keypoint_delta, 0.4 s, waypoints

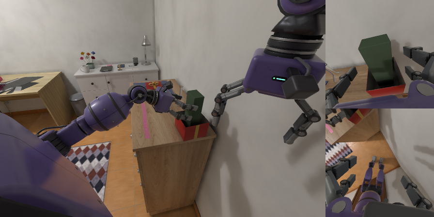R 201 216 228, 0 100 0, 84 0 -54, 128. L 117 353 534, 88 39 26, 29 0 -96, 128. Camera 531, 0 57 82, 100 0 0

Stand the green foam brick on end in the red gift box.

R500500500 L443449483499500500500500500
